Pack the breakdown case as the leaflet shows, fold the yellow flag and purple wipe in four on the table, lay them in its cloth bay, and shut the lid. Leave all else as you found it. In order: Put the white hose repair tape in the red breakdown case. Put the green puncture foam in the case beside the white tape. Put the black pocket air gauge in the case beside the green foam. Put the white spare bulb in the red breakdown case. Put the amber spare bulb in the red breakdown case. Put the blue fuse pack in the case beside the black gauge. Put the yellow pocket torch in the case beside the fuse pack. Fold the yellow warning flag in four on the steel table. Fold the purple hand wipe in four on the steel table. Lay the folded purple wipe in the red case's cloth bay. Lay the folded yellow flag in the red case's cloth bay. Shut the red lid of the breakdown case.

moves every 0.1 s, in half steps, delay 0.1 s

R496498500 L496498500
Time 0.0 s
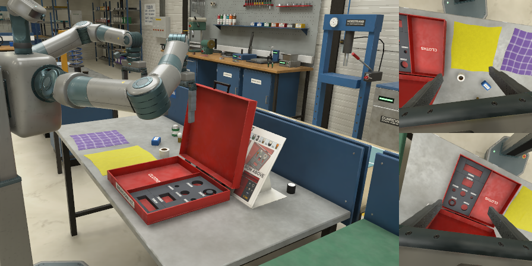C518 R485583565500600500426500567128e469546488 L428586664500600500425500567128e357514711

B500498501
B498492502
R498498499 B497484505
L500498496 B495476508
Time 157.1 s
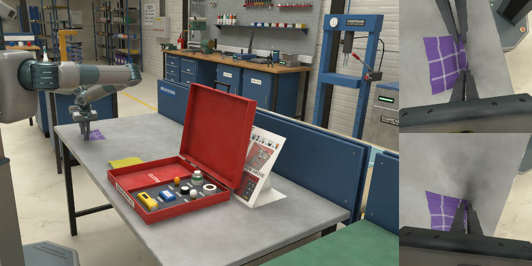C518 R340666738489597523411501455008e417563692 L329666759513595473410500456004e239585762

R499490497 L498488499e502488504
R499480497 L498480499500500500500
R499466497 L499466497
R499458497500500500497 L498458496
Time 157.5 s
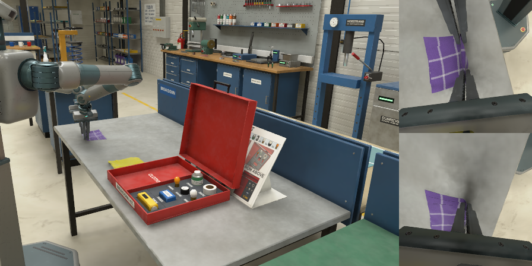C518 R340665738489597522411500455006e417563692 L329664759513596474411500455004e238583762

R499466497500500500504 L499464497
R499480497
hold
hold
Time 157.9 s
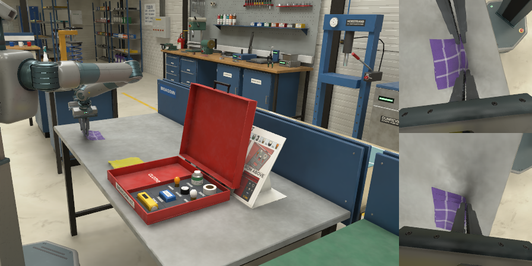C518 R340660738489597522411500455006e418559692 L329659759513596474411500455004e238580763

L498498499
hold
hold
hold
R508458505505500492500 L507458504504498493500
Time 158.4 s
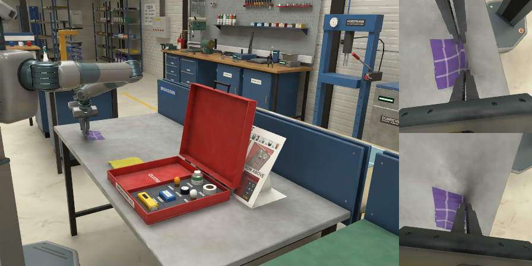C518 R340660738489597522411500455006e418559692 L329659759513596474411500455004e237580763

R516418512508498484500 L514418511508498486500
R522384518511496479500 L520382517511496479500
R524376518512496477500 L520374517512496477500
R527374521512496477500e486394500 L523372519513496475500
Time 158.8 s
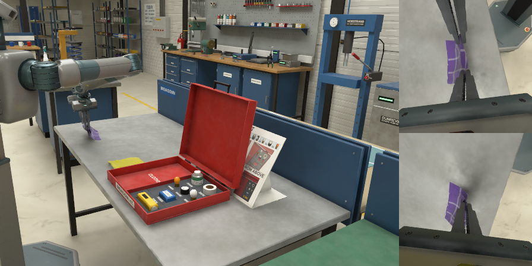C518 R343647740496596527412509454006e417550692 L332647761521595479412509454004e234575764

R534376526513494475500 L527376524513496475500
R548390540514492473500 L543390536513494475500
R564410552514490473500 L556410549516490475500
R582440568516490475500 L574440563516488475500
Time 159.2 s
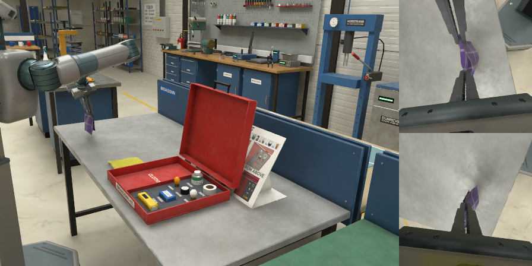C518 R349627746508594534416525452006e415533692 L337627766535593487415525453004e229567765

R595466578516488475500 L584464574516486475500
R602484585515486476500 L589484579515486476500
R604494586515486476500 L593494582515484476500
R604496586515486476500e515506488 L593496582517484477500e556516497
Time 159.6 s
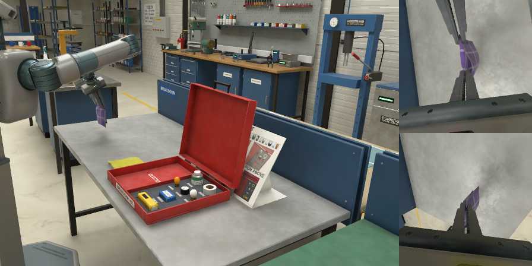C518 R364622759518589542424540449006e417528688 L351621779548588497423540450004e234566765

R597496582515486479500e513508491 L587498576517484477500e558516498
R570496558512490484500 L562498553
hold
L509500508
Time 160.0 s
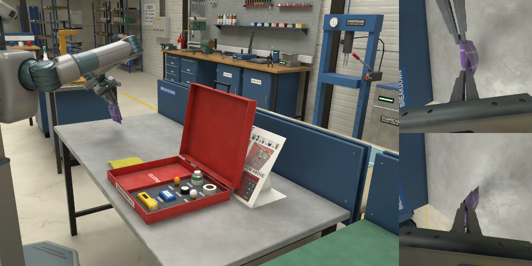C518 R379621772524583550432551447006e420528686 L364621790556582507432551447004e242568765

R500498500
L498498499501500498500
L498498499
hold
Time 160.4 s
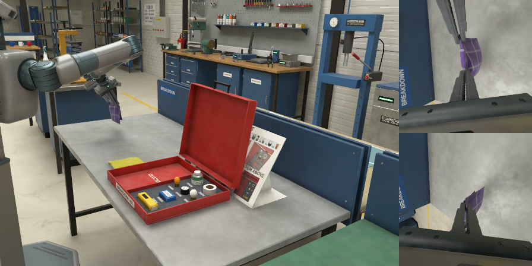C518 R379621772525582551433552447006e420529686 L365621791557582508433552448004e243569765

hold
B499499500
B497495500
B493490499
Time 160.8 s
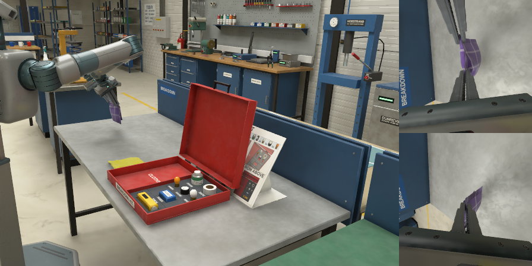C518 R380621772524583551433552447006e420529686 L365621791557582508433552448004e243569765

B489484498
B485478498
B482472498
B479467497
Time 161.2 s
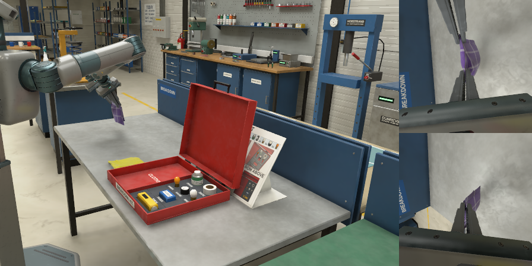C518 R385621764525583551433552448006e424529679 L370621783558581508433552448004e248569759

B476463496
B473459496
B470455495
B467451495
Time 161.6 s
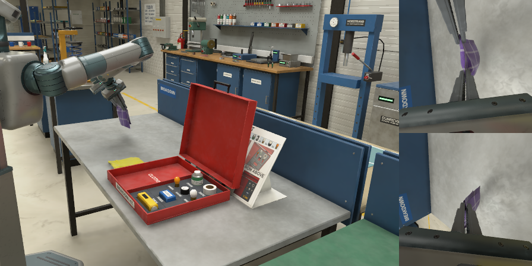C518 R398621747525583550432552448006e435529662 L383621766558582507432552449004e260569744

B465448494
B463445494
B461443494
B460441494
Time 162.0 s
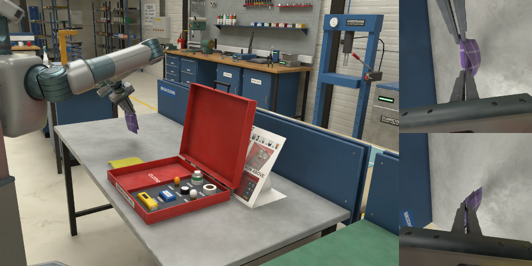C518 R415621722526583550431552450006e450529638 L401621741558582506431552450004e276569722

B460439494
B459438494
B458438494
B458439493
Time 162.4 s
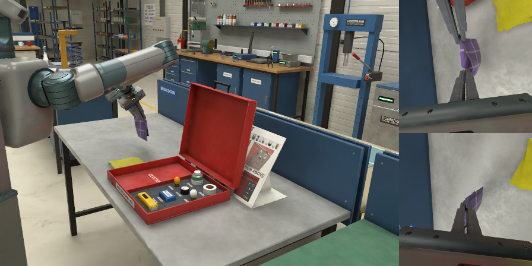C518 R434621693527583550430552451006e468529609 L420621713558582505430552451004e295569696

B459439493
B460440494
B462442495
B463444494
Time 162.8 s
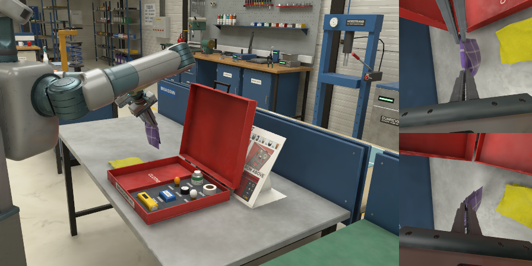C518 R453621664528582549429552452006e485529579 L439621683558582504429552452004e314569669

B465447494
B467450495
B469453495
B471457496
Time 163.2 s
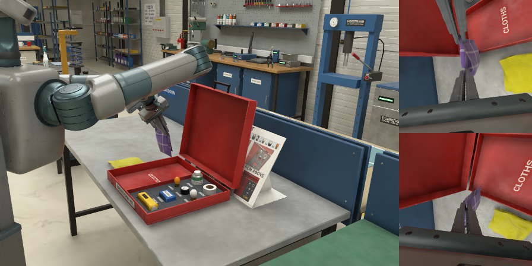C518 R468621639529583549429552453006e499529552 L455621659558582503429552454004e330569646

B474462496
B478467497
B481471497
B484476498
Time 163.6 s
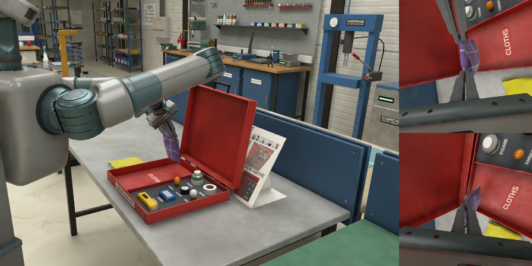C518 R479621621529582549428552454006e509529533 L466621641558582503428552454004e341569628

B488482498
B492488498
B496493499
hold
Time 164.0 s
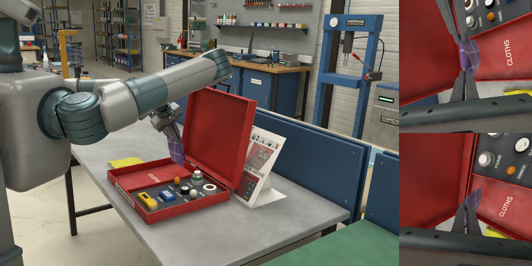C518 R484621612529582548428552455006e514529523 L471621633558582502428552455004e347569620

hold
hold
hold
hold
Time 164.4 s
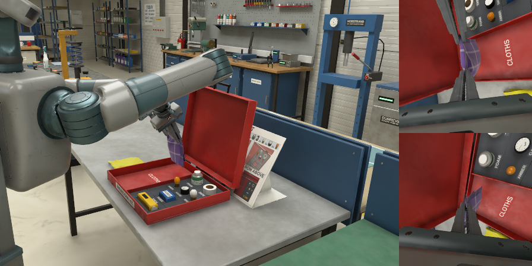C518 R483621613530583548428552454006e515529523 L471621633558582502428552455004e347569619

hold
hold
hold
hold
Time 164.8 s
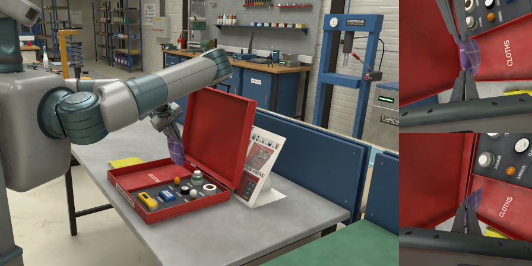C518 R484621613529583548428552454006e515529523 L471621633558582502428552455004e347569619

hold
hold
R528512512 L528512512
R552532526 L552530526
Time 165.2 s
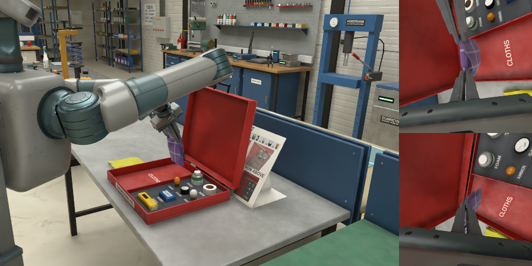C518 R484621613529583548428552454006e515529523 L471621633558582502428552455004e347569619

R548562521 L548562521
R521586504 L520584506
R483594485 L482596487
R456592472 L454594471
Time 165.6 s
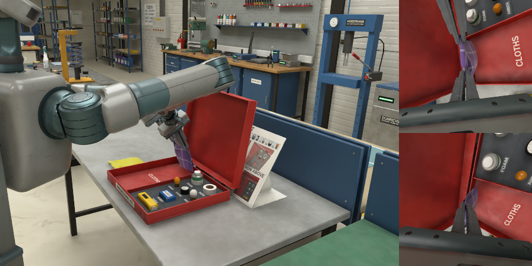C518 R490632616529583548428552454006e516535523 L477632636557582502428552455004e355573617

R437586461 L436588463
R429582456 L430580457
R430576454 L430576457
R433574456 L433574456
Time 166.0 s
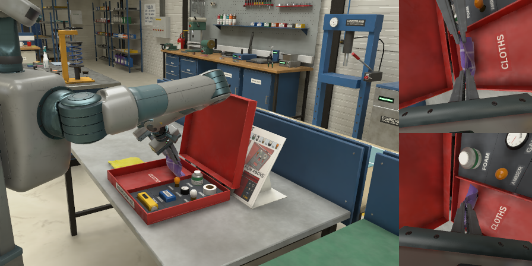C518 R480647610530582548428553455006e515546527 L468647630558581503428553455004e346582617

R438570459 L438572459
R447564464 L445564463
R462544474 L462546474
R479524485 L479524485
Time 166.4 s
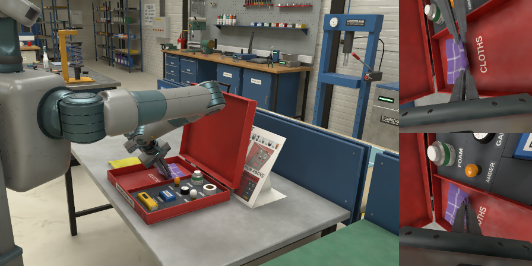C518 R471659603530583548428552455006e511556532 L458659624558581502428553455004e336589616

hold
hold
hold
hold
R501498498500500500522 L499496497500500500524
